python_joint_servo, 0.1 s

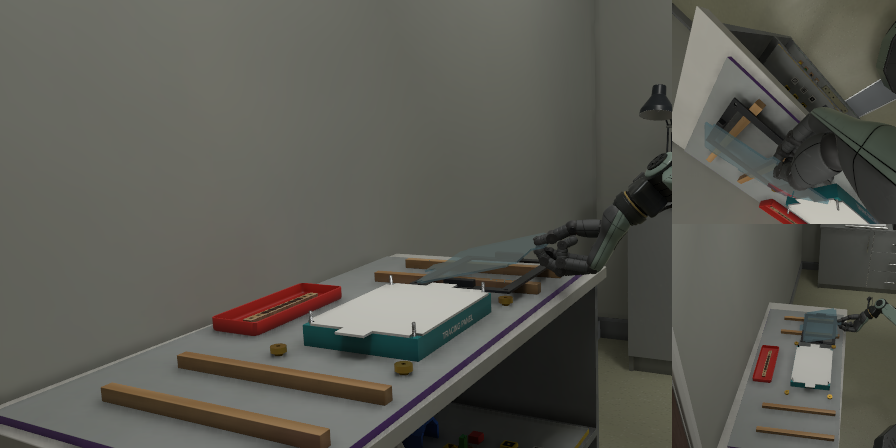R joints 79 19 70 49 -71 105, 388 -580 92, 97 -23 -4, -4 1 -100, 0, tips 19 46 149, 30 62 150, 8 63 147, -13 39 81. Torso joints 709. Base. Camera 451 880 370, 22 -96 -15, -97 -22 -6
arm.servo_j([1.386, 0.336, 1.215, 0.847, -1.232, 1.827])
arm.gripper.move(0.000)
arm.move_thumb(0.019, 0.046, 0.149)
arm.move_index(0.030, 0.062, 0.150)
arm.move_middle(0.008, 0.063, 0.147)
arm.move_ring(-0.013, 0.039, 0.081)
torso.move(0.709)
base.move(0.000, 0.000, 0.000)

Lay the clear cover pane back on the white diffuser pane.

arm.servo_j([1.405, 0.317, 1.276, 0.882, -1.264, 1.833])
arm.move_thumb(0.027, 0.097, 0.118)
arm.move_index(0.024, 0.035, 0.135)
arm.move_middle(0.006, 0.042, 0.135)
